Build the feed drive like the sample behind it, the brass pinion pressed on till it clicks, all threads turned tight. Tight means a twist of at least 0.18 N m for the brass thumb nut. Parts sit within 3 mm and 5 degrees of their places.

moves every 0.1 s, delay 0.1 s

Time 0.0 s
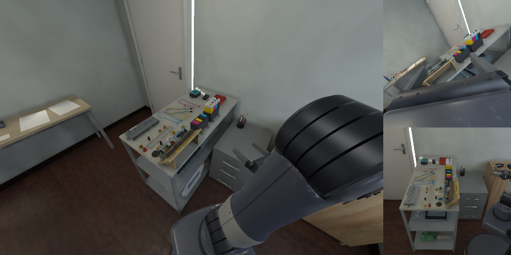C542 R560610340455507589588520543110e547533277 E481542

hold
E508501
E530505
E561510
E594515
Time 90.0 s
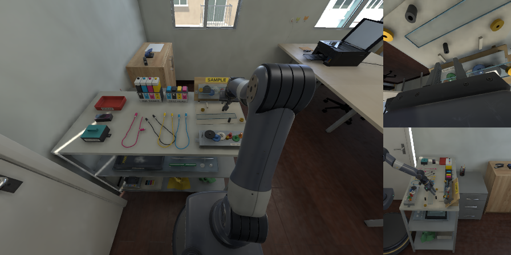C550 R559632413507584553401500512032e547542308 E500550

hold
hold
hold
hold
hold
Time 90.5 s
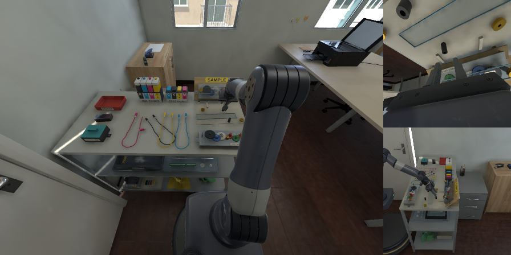C550 R559633415506584554401500511032e547543311 E500550

hold
R501499499
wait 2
R500499499
hold
R500503499
R500511499
R500517499
R500519499
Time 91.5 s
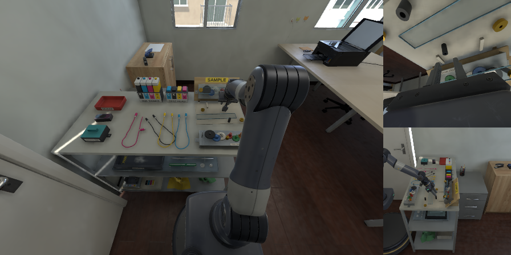C550 R559635415506584554401500511032e547544312 E500550

R500517499
R500513499
R501507499
hold
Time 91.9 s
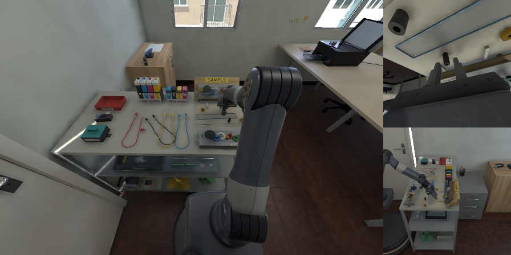C550 R558643415506584554401500511032e547546315 E500550

hold
R500499499500500500468
hold
hold
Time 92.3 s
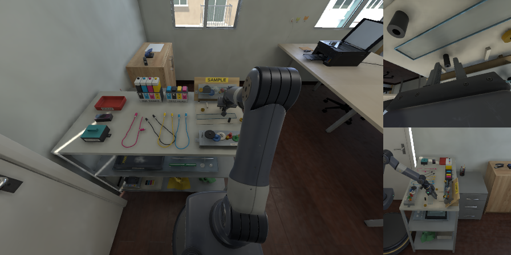C550 R559643415506584554401500511029e548546316 E500550

hold
hold
hold
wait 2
R495492492500495500500
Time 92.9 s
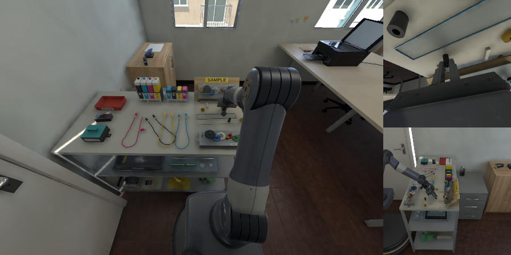C550 R559643415506584554401500511013e548546316 E500550

R490486485500490500500
R487484479500486500500
R484487475500483500500
R482488473500482500500
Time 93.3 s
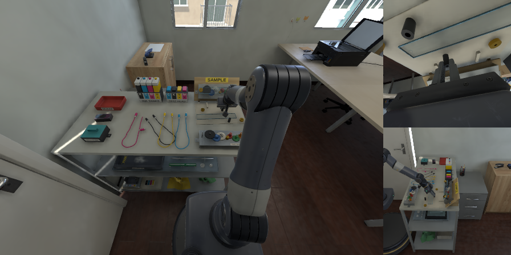C550 R555639409499584554400500498013e547542310 E500550

R482489473500482500500
R482490473500482501500
R482491472500482501500
R482491472500482500500
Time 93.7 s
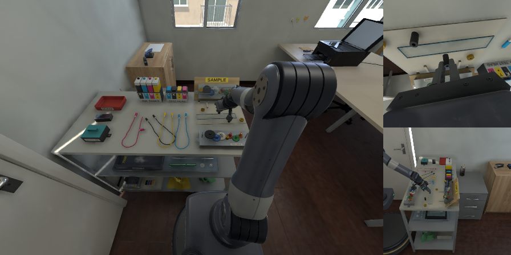C550 R547635398485584552404500471013e547537300 E500550

R482491473500482500500
R483491473499482500500
R483491472499482500500
R482491472500481500500
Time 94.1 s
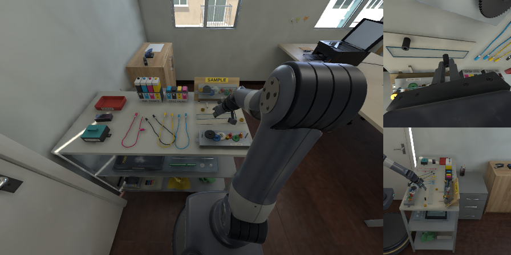C550 R539631386471584546416501446013e546534291 E500550

R482492472500482500500
R482492471500482500500
R483492472500482500500
R484492472500482500500
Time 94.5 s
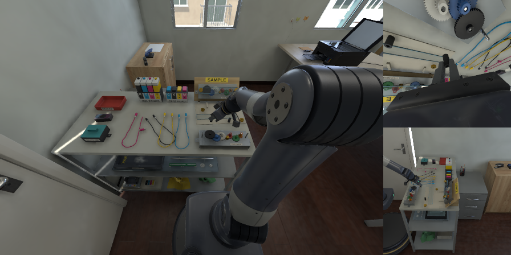C550 R531628373461584537433501425013e545532284 E500550

R484493472499482500500
R483493472499482500500
R484494473500482500500
R486498476500485501500
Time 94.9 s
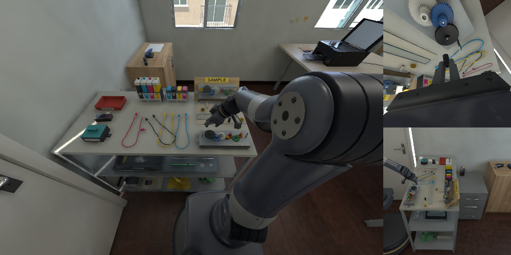C550 R523625361453585524456501410013e544530277 E500550

R490502482500489501500
R495502490500494500500
hold
hold
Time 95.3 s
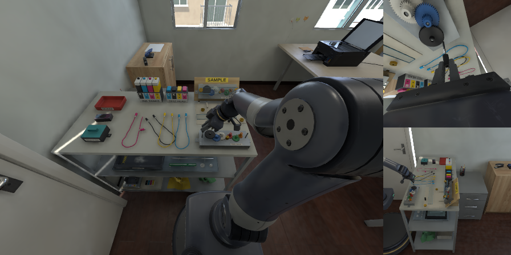C550 R518625353449585516473501404013e544530274 E500550

hold
hold
hold
R500500501
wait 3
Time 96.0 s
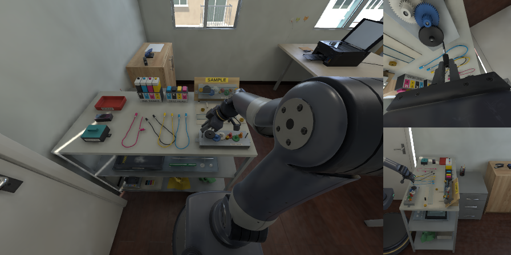C550 R518625353449585516473501404013e544530275 E500550

R501501500
R501503500
R500504500
R500504500
R500504500
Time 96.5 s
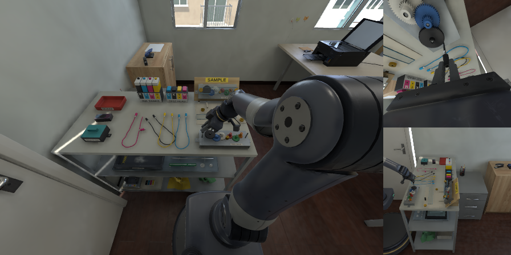C550 R518627353449585516473501404013e544530276 E500550

R500504500
R501504499
R501504499
R501504500
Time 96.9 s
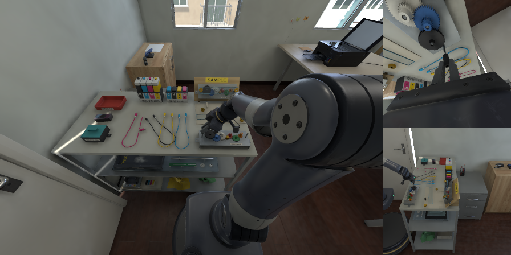C550 R518628353449585516473501404013e544530277 E500550

R500505500
R501504500
R501502500
R501501500
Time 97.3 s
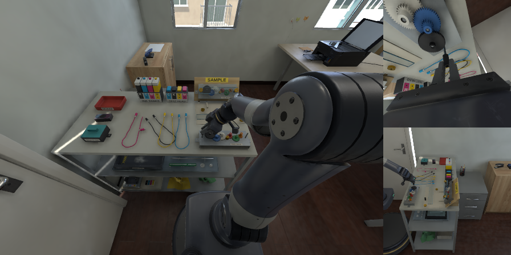C550 R518630354449585515473501404013e544531278 E500550

hold
R500500500
hold
R500501499
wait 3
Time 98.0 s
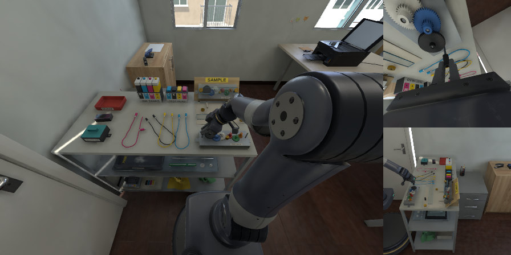C550 R518630354449585516473502404013e544531278 E500550

R501503499499499500500
R501505499
R501507499
R501500500
hold
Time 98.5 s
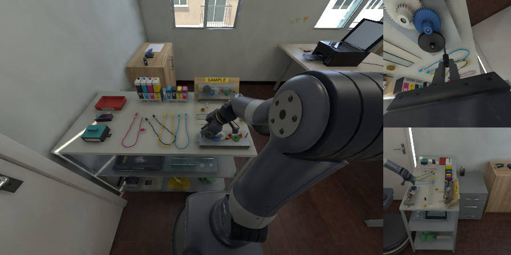C550 R518630354448584515473501404013e544531279 E500550

hold
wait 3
R501500499
R500500499501500500500
R500501499
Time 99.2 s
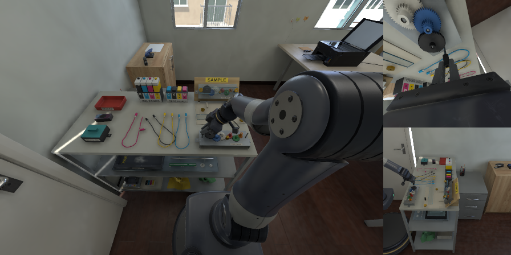C550 R518630353449585515473501404013e544531279 E500550

R499501499
hold
R500500500
R501500500
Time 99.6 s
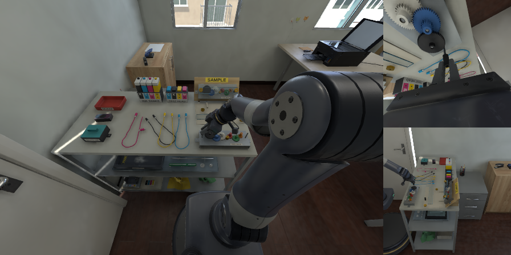C550 R518631353449585515473501404013e544531279 E500550

hold
R501500499
hold
R500501500
R500503500
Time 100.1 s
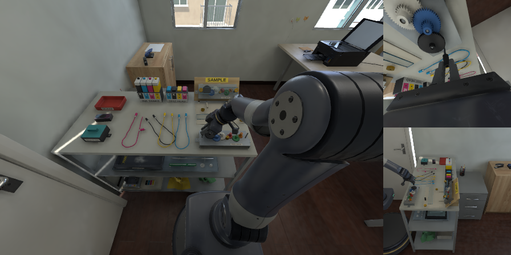C550 R518631353449584515473501404013e544531279 E500550

R500504500
R501505500
R501505499
R500505499
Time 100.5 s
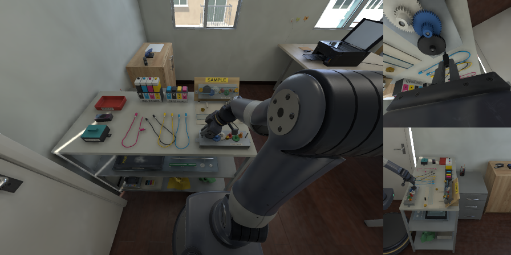C550 R518633353449584515474501404013e544531280 E500550

R500505500
R501506500
R501505500
R500505500
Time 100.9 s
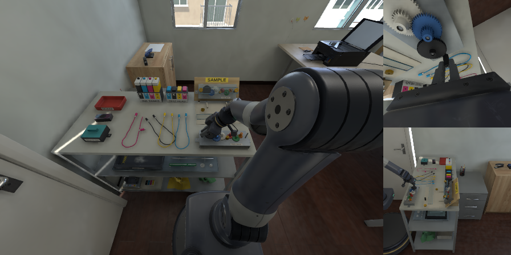C550 R518636354449584515473501404013e544531282 E500550

R500505499
R500506499
R501505500
R501502500
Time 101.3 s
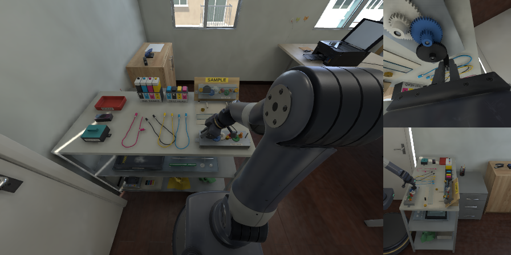C550 R518638353449584515474501404013e544532284 E500550

hold
hold
R500500499500500500510
hold
R500500500
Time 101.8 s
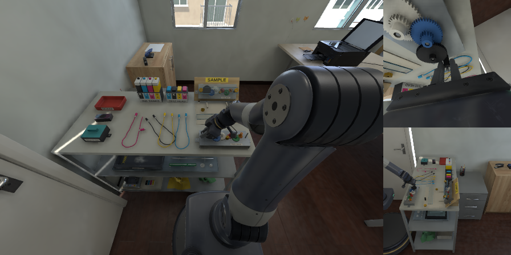C550 R518638353448584515474501404021e544532284 E500550

hold
hold
hold
R501486500500501500500
R503474501500502500500
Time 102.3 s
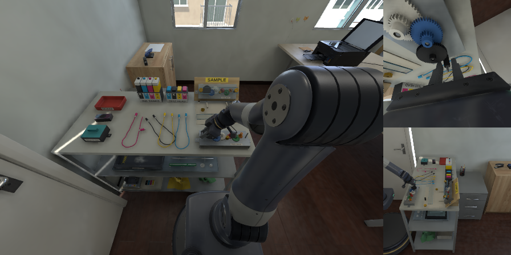C550 R518638353449584515473501404023e544532284 E500550

R509476506500507500500
R515486512500514500500
R518494515499518500500
R519498516499518500503
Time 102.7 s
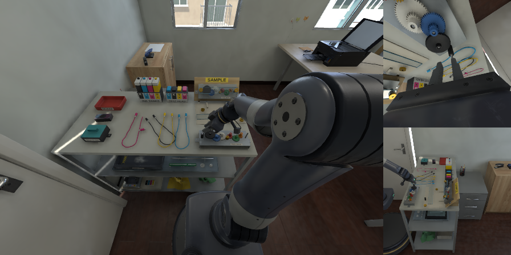C550 R522629357451584523459501409023e544530278 E500550

R519501516500518499500
R520501516500519499500
R520501516500519500500
R520501516500518500500
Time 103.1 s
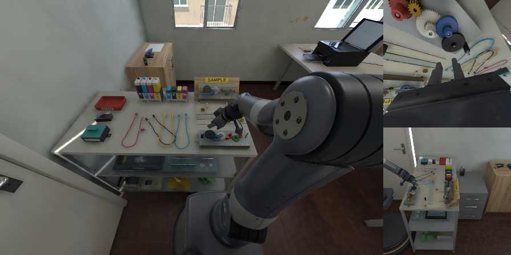C550 R531629364460585535435500424026e545530278 E500550

R520500516499518500500
R520500515499518500503
R520501515500518499500
R520501515500518499500
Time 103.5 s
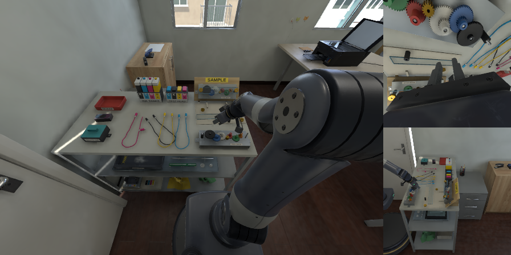C550 R540629371470585543417499444029e545531279 E500550

R520501514500518500500
R520501515500519500500
R520500515499519499500
R520500514499518499500
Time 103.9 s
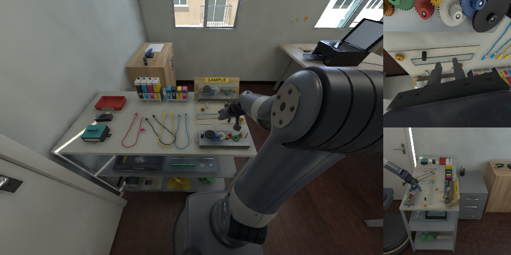C550 R548630378484585550405499470029e546531282 E500550

R520501514500518500500
R520501513500518500503
R520501513500518500500
R520502513500518500500
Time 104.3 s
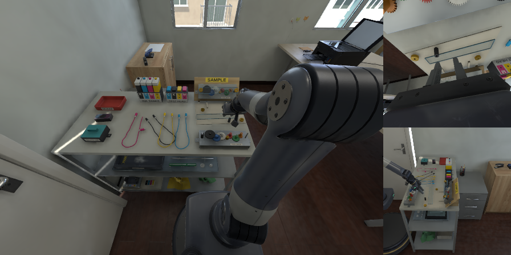C550 R557630384498586552400499497032e547532286 E500550

R516506511499515500500
R512510508499511499500
R506507504500506499500
hold
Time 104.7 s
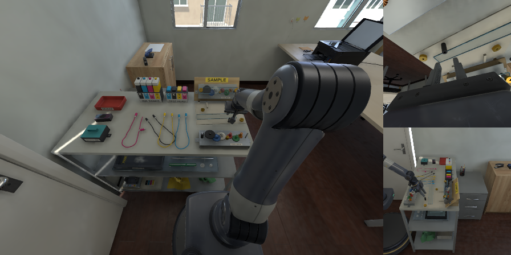C550 R564633389508586550401500517032e547534292 E500550

hold
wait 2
R500500499
R500500498
hold
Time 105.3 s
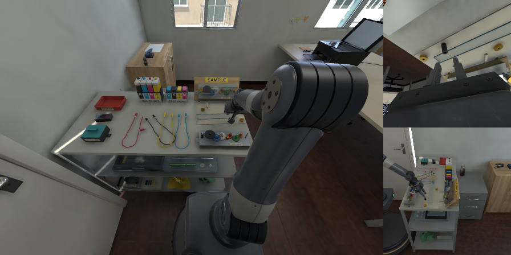C550 R564633389509586550402500517032e547534293 E500550

hold
hold
R500508500
R500516500500499501500
R500520500
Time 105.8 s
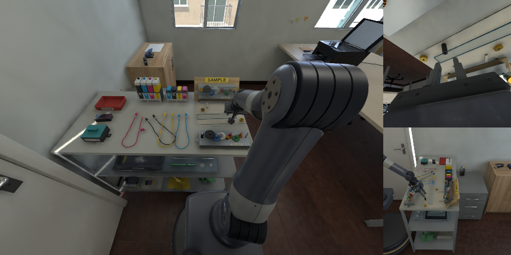C550 R564635389509586550402500517032e547535294 E500550

R500518500500500500500
R500515500
R500510500
R500505499
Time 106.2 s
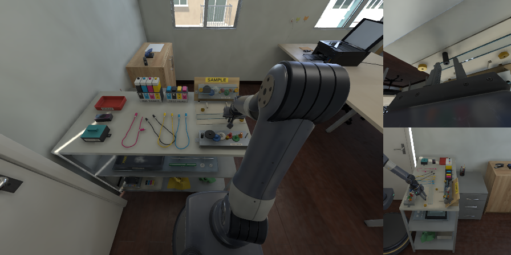C550 R563643389508586550401499517032e548537299 E500550

hold
hold
R500499499500500500468
hold
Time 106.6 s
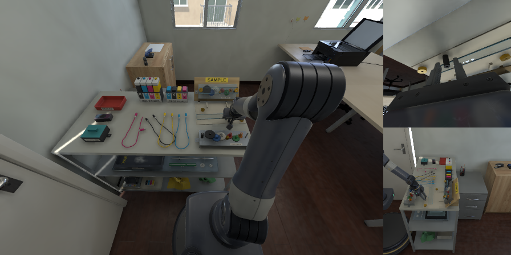C550 R563644389508586550401499517032e548537300 E500550

hold
hold
hold
hold
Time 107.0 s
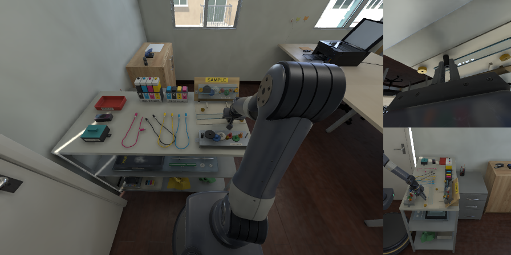C550 R563644389508586550401499517013e548537299 E500550

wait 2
R503492495500505500500
R506484489500510500500
R507483484500514500500
R508486482500517500500
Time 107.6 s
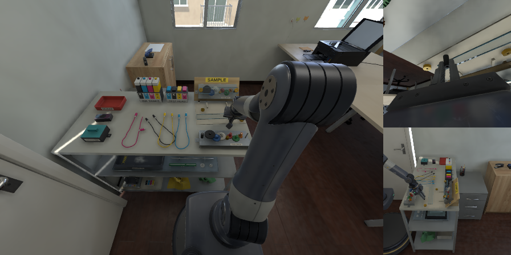C550 R565640386513586549404499527013e548536296 E500550

R509487481500518500500
R510487480500519500500
R509489480500519500500
R509489480500519500500
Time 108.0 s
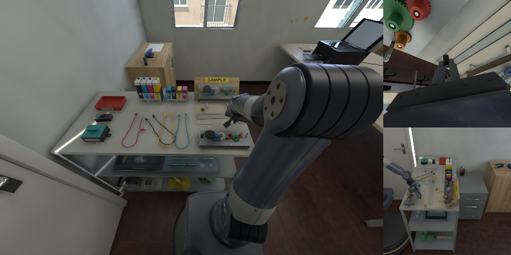C550 R569634377526586544415499552013e546533288 E500550

R509489480500518500500
R508490480500518500500
R508490480499519500500
R508490480499519500500
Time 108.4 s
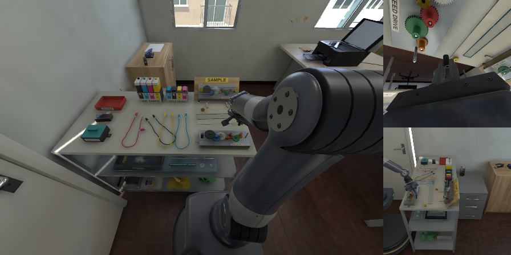C550 R572630369536586536432498574013e544531281 E500550

R508490480500518500500
R509491479500518500500
R508492479500518500500
R508493480500518500500
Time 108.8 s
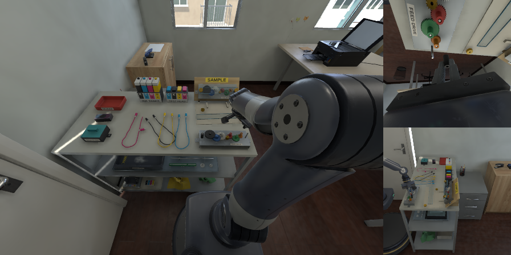C550 R576626358545586523459498591013e544530276 E500550

R507496483500516500500
R506500486500513500500
R503502491499507500500
hold
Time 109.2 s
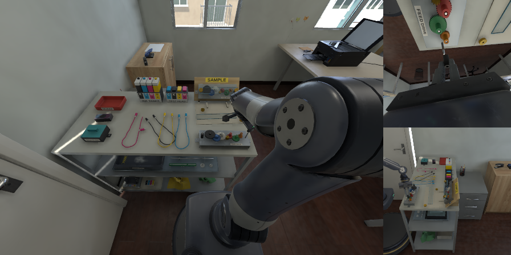C550 R578625353548586514476497597013e544530274 E500550

R500500500500500500500
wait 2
R500502500
R500504500
R500504500
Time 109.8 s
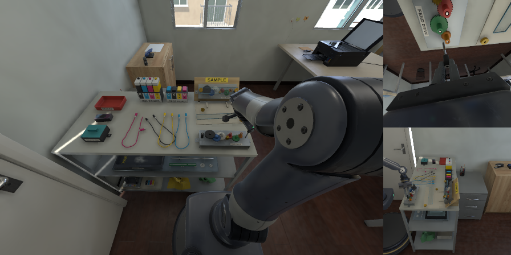C550 R578626352549586514476498597013e544530275 E500550

R500503500
R501504500
R501504500
R501506500
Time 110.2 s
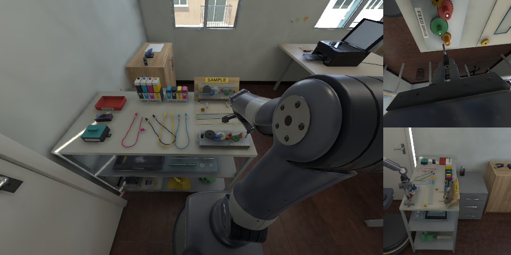C550 R578627353549586514476498597013e544530276 E500550

R501508500
R501506500
R501504500
R501503500
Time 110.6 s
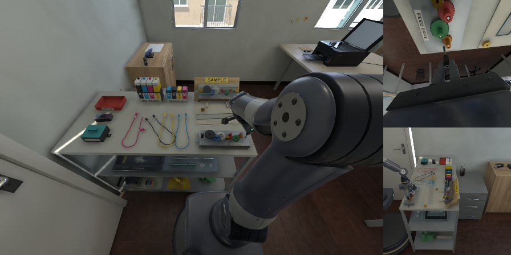C550 R578630353548586514476498597013e544531278 E500550

hold
hold
R500501501
hold
R499501500500500500500
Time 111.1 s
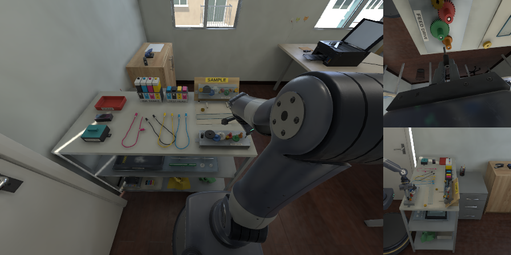C550 R578630353549586513476498597013e544531278 E500550

R500501500
hold
R501502500
hold
R501504500
R501507500
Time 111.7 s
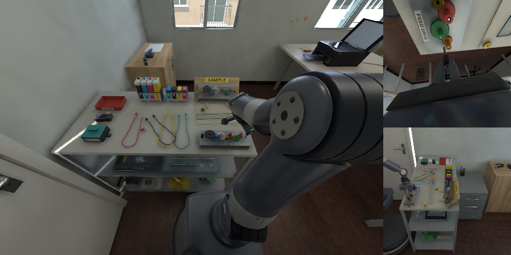C550 R578630353549586513476498597013e544531278 E500550

R501500500
hold
hold
hold
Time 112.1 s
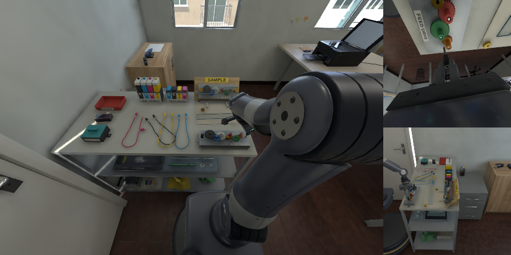C550 R578630353549586513476498597013e544531278 E500550

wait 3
R500500500
R500501500
R499501500
hold
R499501500500500500500
R500501501
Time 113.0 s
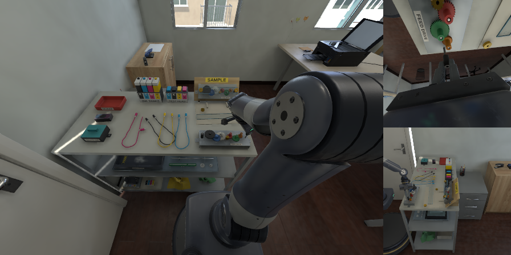C550 R578631353549586513476498597013e544531278 E500550

R500500500
R501500499
hold
R500500500
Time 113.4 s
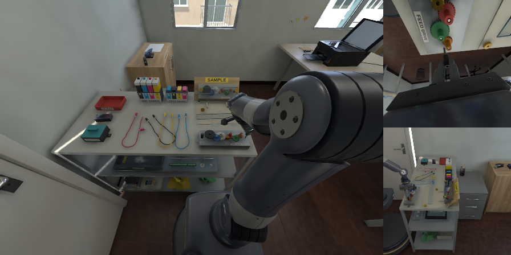C550 R578631353549586513476498597013e544531278 E500550

R500502501
R500504500
R500504500
R500504500
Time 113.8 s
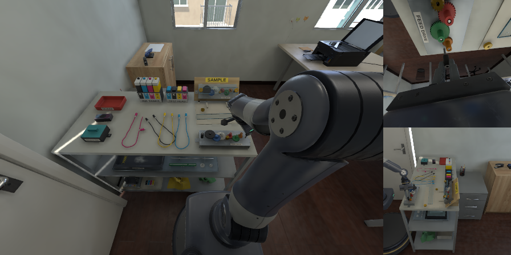C550 R578632353549586513476499597013e544531279 E500550

R500505500
R500505500
R501505500
R501505500
